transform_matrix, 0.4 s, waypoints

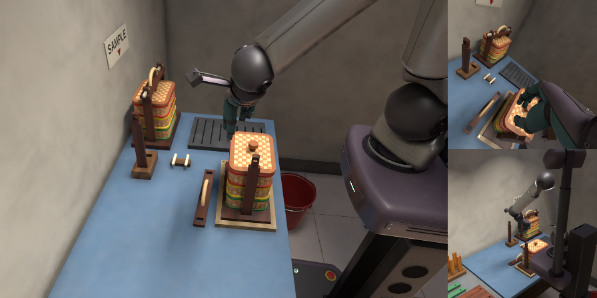R 430 -37 300, 3 2 -100, 13 -99 -1, 22, tips 15 28 125, 24 65 126, 7 65 125, -10 40 66, -21 39 60. Base. Camera 398 548 717, 6 -77 -63, -99 -13 6
matrix: 0.991 0.132 0.027 0.430 0.132 -0.991 0.016 -0.037 0.029 -0.012 -1.000 0.300; gripper: 0.022; thumb: 0.015 0.028 0.125; index: 0.024 0.065 0.126; middle: 0.007 0.065 0.125; ring: -0.010 0.040 0.066; little: -0.021 0.039 0.060
base: 0.000 0.000 0.000

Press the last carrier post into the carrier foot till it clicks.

matrix: 0.989 0.148 0.018 0.587 0.148 -0.989 0.004 -0.093 0.018 -0.001 -1.000 0.303; index: 0.024 0.066 0.126
